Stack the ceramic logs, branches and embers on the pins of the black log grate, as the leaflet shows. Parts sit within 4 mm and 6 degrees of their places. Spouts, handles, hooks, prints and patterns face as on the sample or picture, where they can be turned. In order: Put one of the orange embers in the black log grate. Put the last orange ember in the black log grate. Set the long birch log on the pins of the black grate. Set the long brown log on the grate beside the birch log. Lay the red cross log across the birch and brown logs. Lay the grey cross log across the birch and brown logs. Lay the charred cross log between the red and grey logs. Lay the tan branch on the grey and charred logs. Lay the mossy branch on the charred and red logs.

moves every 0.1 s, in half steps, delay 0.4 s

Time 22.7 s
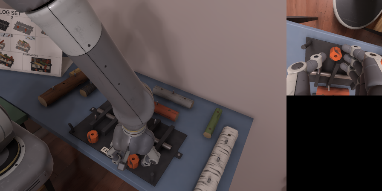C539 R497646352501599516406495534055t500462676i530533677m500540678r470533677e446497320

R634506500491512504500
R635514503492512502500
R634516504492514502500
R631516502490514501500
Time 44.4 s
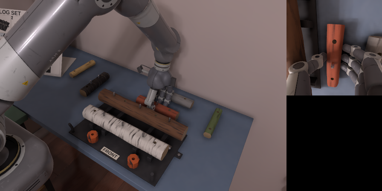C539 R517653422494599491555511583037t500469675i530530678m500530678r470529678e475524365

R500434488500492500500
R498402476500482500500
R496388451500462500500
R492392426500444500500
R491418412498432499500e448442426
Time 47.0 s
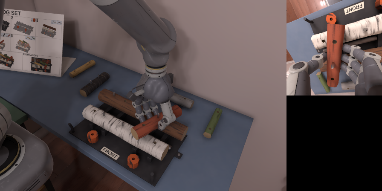C539 R513630376506599491440511579036t500470675i530529678m500529677r470529678e450498333

R500508500
R500508500
R500508500
hold
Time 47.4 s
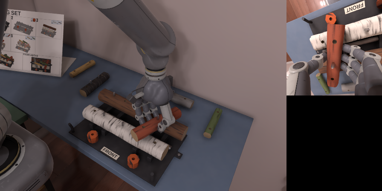C539 R513631376506599491440511579036t500470675i530529678m500529677r470529678e451499333

hold
hold
Rt500510498i500495499m500494499r500494499
Rt500499500i500499500m500499500r500499500
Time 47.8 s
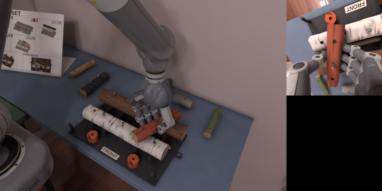C539 R513634376506599491440511579036t500470675i530529678m500529677r470529678e453499334

Rt500498500i500502500m500501500r500501500
R500496500t500498500i500503500m500503500r500503500
R499488502t500497500i500504500m500504500r500504500
R498476503t500494500i500506500m500506500r500507500
R501452514502506501500
R507430532502516501500r500504500
R522428562503534502500
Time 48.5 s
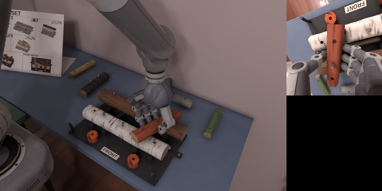C539 R513633376506599491440511579041t500467676i530531678m500531678r470531678e452499334

R534442589505548503500m500501500
R543472604507558504500t500499500e564534533
R547498609507564504500
R549516607508566502500
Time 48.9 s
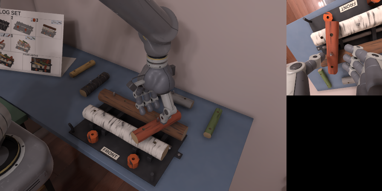C539 R515619384505600493451509587051t500462676i530537678m500536678r470537678e448498335

R549528607509566501500
R546546603508562498500
R544562595507556495500
R541574589507552495500
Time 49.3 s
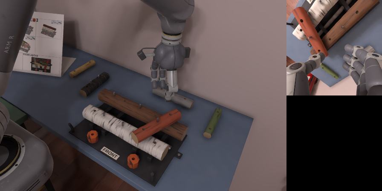C539 R525617407499600496496504600052t500461676i530537678m500537678r470537678e463507345

R537574580507548495500
R527558557506534497500
R515536534504518498500
R506516513504508498500
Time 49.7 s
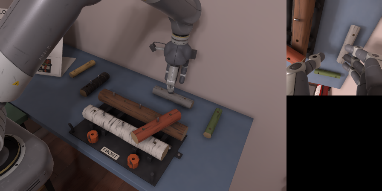C539 R533627426500600500535500594052t500461676i530537678m500537678r470537678e472517356

hold
hold
hold
R500514500
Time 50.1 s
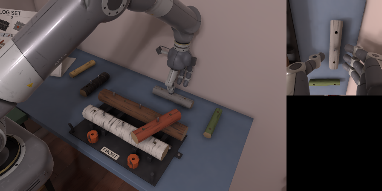C539 R538638437501600503554497584053t500461676i530537678m500537678r470537678e478528367

R502530501
R503546502498500499500
R502552501
R502548501
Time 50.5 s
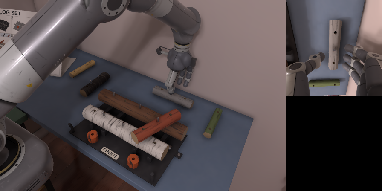C539 R538639437502600504555496584053t500461676i530537678m500537678r470537678e478528367

R500538500
R502524501
R499514502501500498500
R500506500
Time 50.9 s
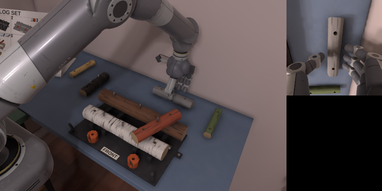C539 R539648438502600503555496584053t500461676i530537678m500537678r470537678e480532369

hold
hold
hold
R500502500t500504500i500496500m500496500r500495500
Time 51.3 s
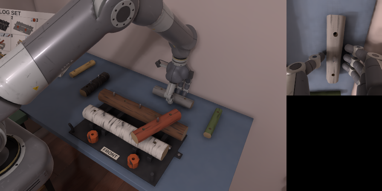C539 R539653438503600503555496584053t500461676i530537678m500537678r470537678e481535370

Rt500511500i500488500m500488500r500488500
R500502500t500511500r500488500
Rt500504500i500498500m500499500r500499499
Rt500505498i500499499m500499499r500498498
R500502500t500513496i500495498m500495498r500494498
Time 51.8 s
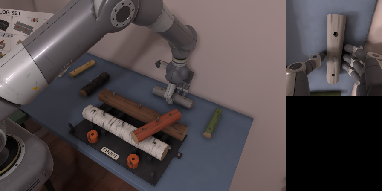C539 R539653438503600503555495584050t500462676i530535678m500535678r470535678e481535370

Rt500520493i500490497m500489497r500489497
hold
R497498501t500520493i500489497m500489497r500488497
R487488495500506500500t500519494e497486489
R475472488500512500500e485468482
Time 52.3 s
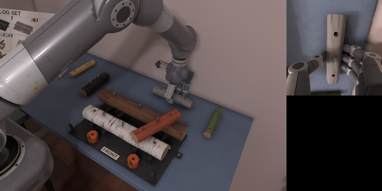C539 R539654438503600503555496584038t500468675i530530678m500530678r470530677e482535370

R452444474500524500500
R430420466500534500500
R418410461500540500500
R418414459499542502500
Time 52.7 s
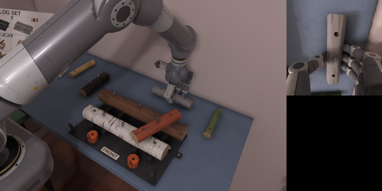C539 R537652437503600503557496582036t500469675i530529677m500529677r470529678e480532368

R412428456499546502500
R403442452499550502500
R395458450499552502500
R394474447499554502500
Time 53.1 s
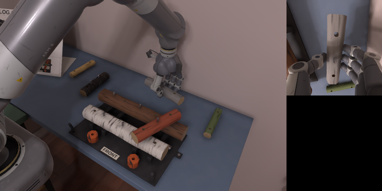C539 R522636429505600503576494564036t500469675i530529677m500529677r470529677e464513361

R394482447499554502500
R394488447501554503500
R398506449499552502500
R404524453498548503500
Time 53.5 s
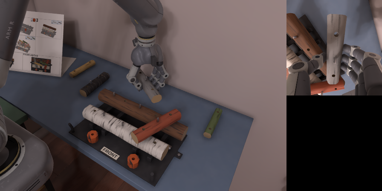C539 R503625420505600502593494536036t500469675i530529677m500529677r470529677e449502354

R433526468498534503500
R463520481499520502500
R485510494
hold
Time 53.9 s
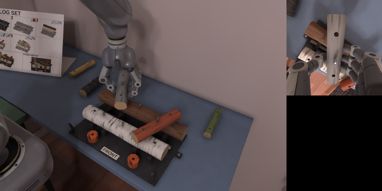C539 R480624409506600501600494496036t500469675i530529677m500529677r470529677e431494345

R500498500
hold
hold
hold
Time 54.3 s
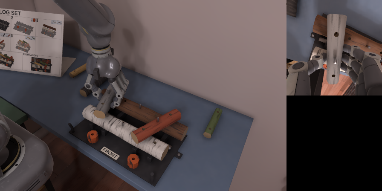C539 R470628404505600499597495478036t500469675i530529677m500529677r470529677e427493343

R500500500
R500502500
R500506500499500497500
R500508500
R499508502
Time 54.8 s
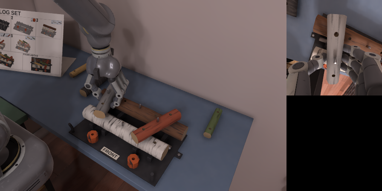C539 R470628404504600499597496478036t500469675i530529677m500529677r470529677e427493343

R500508500
R500508500
R500508500
R500508500
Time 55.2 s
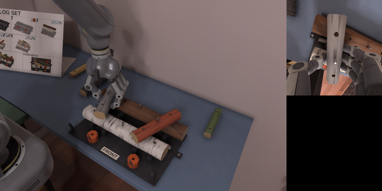C539 R470630404506600499597494478036t500469675i530529677m500529677r470529677e428493345

R500508500
R500508500
R500508500
R498506499
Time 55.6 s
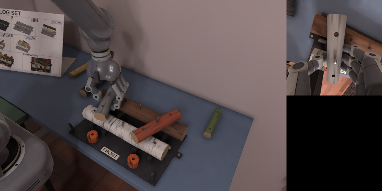C539 R470632404505600498597494478036t500469675i530529677m500529677r470529678e429494345

hold
R500500500
hold
hold
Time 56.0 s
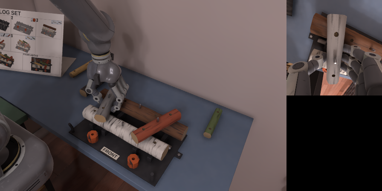C539 R470634404505600498597494478036t500469675i530529677m500529677r470529678e430494347

Rt500510498i500494499m500494499r500494499
Rt500500499i500499500m500499500r500499500
R500498500t500498500i500502500m500502500r500501500
R500496500t500497500i500503500m500503500r500503500
R498488499t500497500i500504500m500504500r500504500
R498474499t500495500i500505500m500505500r500506500
R497444501i500505500m500505500
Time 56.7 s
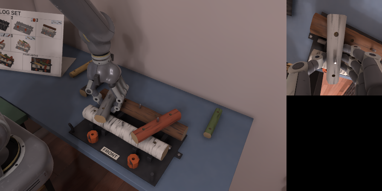C539 R470634404506600499597494478038t500468675i530530678m500529678r470529678e430494347

R494422506
R485424526500504500500r500502500
R475446550499508502500
R467484580499512502500t500499501
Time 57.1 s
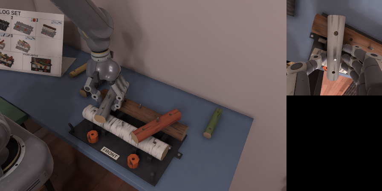C539 R470630404506600499597494478047t500464675i530534678m500534678r470534678e428493345

R460520600499516502500
R456540606501516503500
R457544609502516501500e548530581
R456542606502516501500
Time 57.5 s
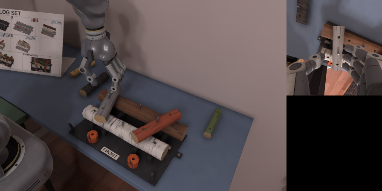C539 R466616412505600499596494474052t500462675i530537678m500537678r470537678e422492340

R456544606502518501500
R457546605503516499500
R461548595503514499500
R472544567504510500500
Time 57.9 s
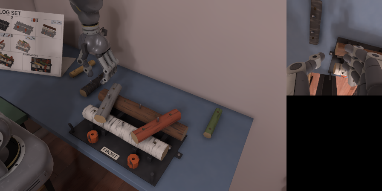C539 R456624435504600497592495462053t500461676i530537678m500537678r470537678e431497356

R487536539504506500500
R495520516
hold
hold
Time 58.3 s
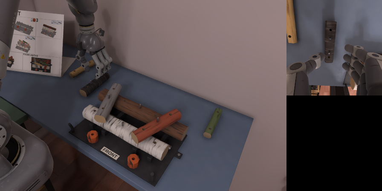C539 R447634456503600497587495452053t500461676i530537678m500537678r470537678e436507376

R501498498500500500500
hold
hold
R500516500
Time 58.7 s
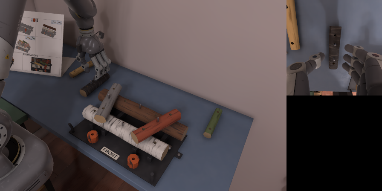C539 R446638460503600498587496450053t500461676i530537678m500537678r470537678e436511381

R502532501
R503546499500502500500
R503552499
R501548498
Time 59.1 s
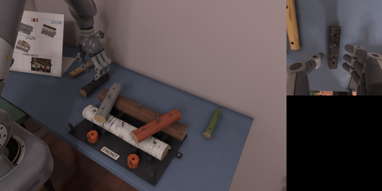C539 R446638460503600498587496450053t500461676i530537678m500537678r470537678e436511381

R501538498
R501524498
R501514498
R500506500
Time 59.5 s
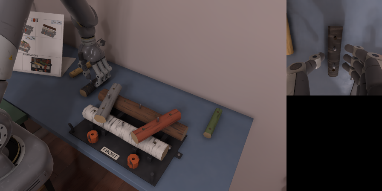C539 R447649460503600498586496449053t500461676i530537678m500537678r470537678e438515387

hold
hold
hold
R500500500t500509500i500492500m500492500r500492500
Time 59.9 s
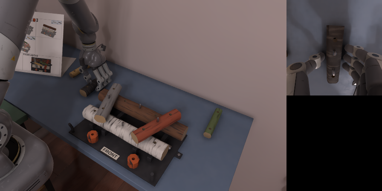C539 R447653459503600498586496449053t500461676i530537678m500537678r470537678e438517389

R500502500t500512500i500488500m500488500r500488500
Rt500512500r500488500
R500502500t500503499i500499500m500499500r500499500
Rt500510497i500498499m500498499r500497499
Rt500518493i500494497m500494497r500493497
Rt500521493i500491497m500491497r500490497
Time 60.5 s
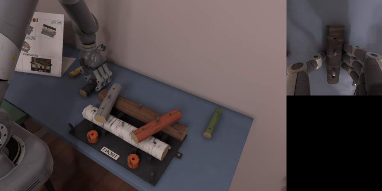C539 R447653460503600498586496449042t500466676i530531678m500531678r470531678e438517389

Rt500521493i500489497m500488497r500488497
R503498499i500488497
R502488501e507496492
R501470498
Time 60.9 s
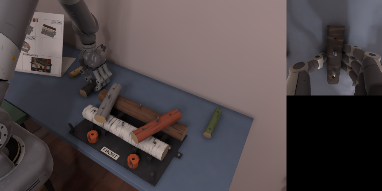C539 R447654460503600498586496449037t500470675i530530678m500530678r470530678e438517389

R507436488
R515408474
R530394453
R545396436
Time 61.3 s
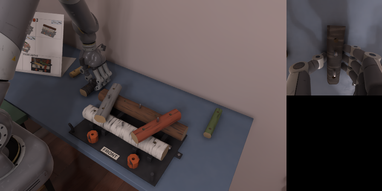C539 R447652460503600498586496449036t500470675i530529677m500529678r470529678e439517388

R553406422500502500500
R558418413
R564438403497502501500
R570458397497502501500
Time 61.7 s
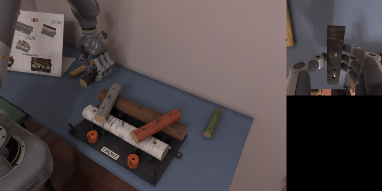C539 R452632452504600499586496449036t500470675i530529677m500529678r470529678e436507376

R573474395497504501500
R573488395
R570516397
R569542399498502499500
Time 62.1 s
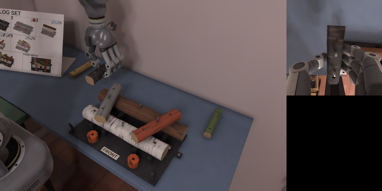C539 R467616430504600499585496448036t500470675i530529677m500529678r470529678e431496353

R567554402
R560554410500502500500
R544540433
R526522460498502499500
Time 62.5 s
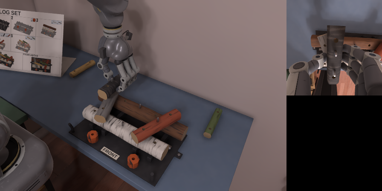C539 R481617410503600499585496447036t500470675i530529677m500529678r470529678e429494345

R512508484
hold
hold
hold
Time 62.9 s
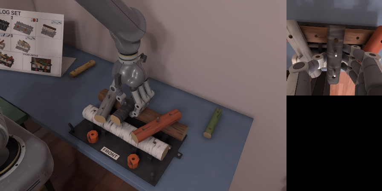C539 R492628393503600499584497446036t500470675i530529677m500529678r470529678e433494343

R499500502498500499500
R498502503497500498500
R498506503
R499508502
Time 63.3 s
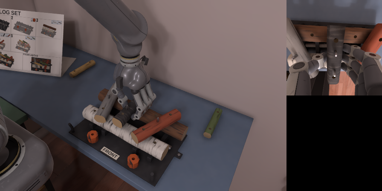C539 R493628391503600498584496445036t500470675i530529677m500529678r470529678e434494344

R500508500
R500508500
R500508500
R500508500
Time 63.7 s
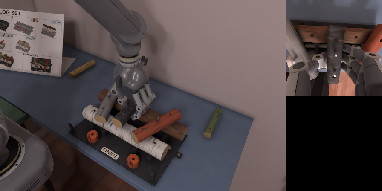C539 R493629392504600496584494446036t500470675i530529677m500529678r470529678e435495345

R500508500
R500510500
R498510499e510502499
R498508499
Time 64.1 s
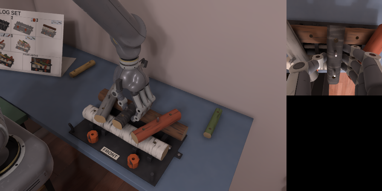C539 R493632392504600496584495445036t500470675i530529677m500529678r470529678e436495346

R501506498
hold
hold
hold
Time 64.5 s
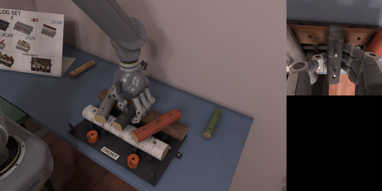C539 R493634392504600496584494446036t500470675i530529677m500529678r470529678e438496346

hold
Rt500515496i500492499m500491498r500491498
R500498500t500505498i500497499m500497499r500497499
Rt500499500i500501500m500501500r500501500
R499496502t500498500i500502500m500502500r500502500
R499486502t500497500i500503500m500503500r500503500
R497470501t500496500i500504500m500504500r500504500
R495440501t500495500i500505500m500504500r500505500
R492416509
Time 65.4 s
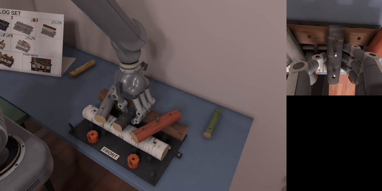C539 R493634392504600497584495446038t500469676i530530678m500530678r470530678e438496346

R476420533i500502500m500502500r500502500
R460440560
R447476587t500499500
R436508602
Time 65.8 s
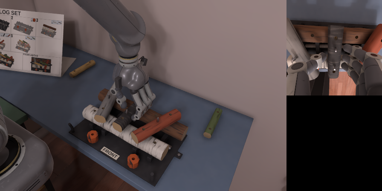C539 R492627392505600497584494445046t500465676i530534678m500534678r470534678e434494343

R431522606
R430524607
R431524606
R431524606
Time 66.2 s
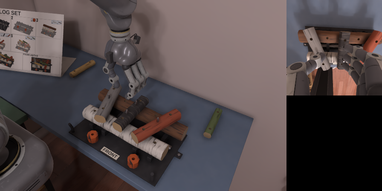C539 R484614404505600497584494445050t500462676i530536678m500536678r470536678e428493342

R431524606
R431524606e515532569
R433524607504500500500e511538572
R433524607e503542574
